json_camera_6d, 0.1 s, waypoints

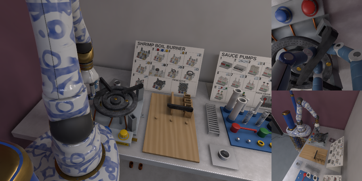R -207 25 800, -3 81 59, -57 -50 65, 21, tips 0 -8 147, 20 14 146, -20 14 147. Base. Camera 701, 6 -78 -62
{"arm": {"position": [-0.207, 0.025, 0.800], "rotation": [-0.822, 0.316, -0.474, -0.569, -0.498, 0.654], "gripper": 0.021, "thumb": [0.000, -0.008, 0.147], "index": [0.020, 0.014, 0.146], "middle": [-0.020, 0.014, 0.147]}, "base": [0.000, 0.000, 0.000]}

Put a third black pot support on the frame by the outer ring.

{"arm": {"position": [-0.202, 0.027, 0.802], "rotation": [-0.823, 0.315, -0.473, -0.568, -0.496, 0.657], "gripper": 0.007, "thumb": [0.000, 0.014, 0.134], "index": [0.016, -0.003, 0.140], "middle": [-0.018, -0.002, 0.142]}, "base": [-0.001, 0.000, 0.000]}
